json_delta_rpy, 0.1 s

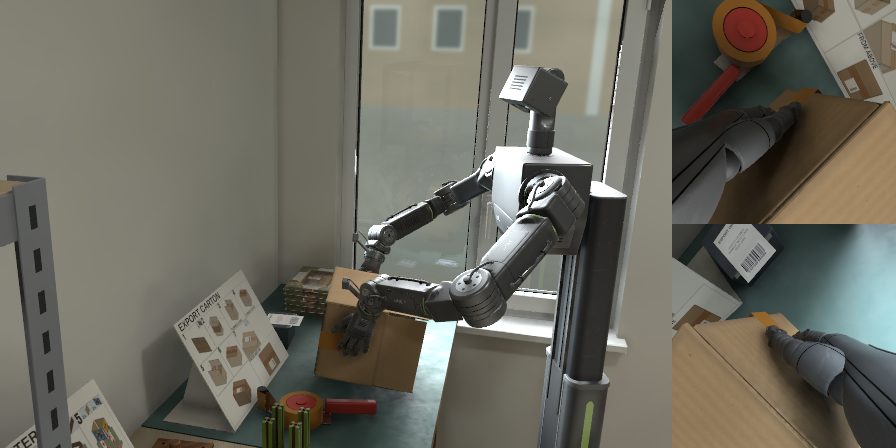R 489 -192 1005, 23 91 -35, 25 -41 -88, 30, tips 58 72 73, 28 110 91, 5 119 95, -18 112 91, -39 96 78. L 511 33 1005, 5 -93 -35, -33 -35 88, 30, tips 58 -72 74, 28 -110 91, 5 -119 95, -18 -112 91, -39 -96 78. Base. Camera 585 1623 1714, -1 -96 -26, -100 1 2

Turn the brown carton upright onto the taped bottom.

{"right": {"position": {"x": 0.5, "y": 0.2, "z": -7.0}, "rotation": {"roll": 0.0, "pitch": 0.8, "yaw": 0.2}, "grip": 0.42}, "left": {"position": {"x": 0.9, "y": 0.0, "z": -6.6}, "rotation": {"roll": 0.0, "pitch": 0.5, "yaw": 0.2}, "grip": 0.39}}
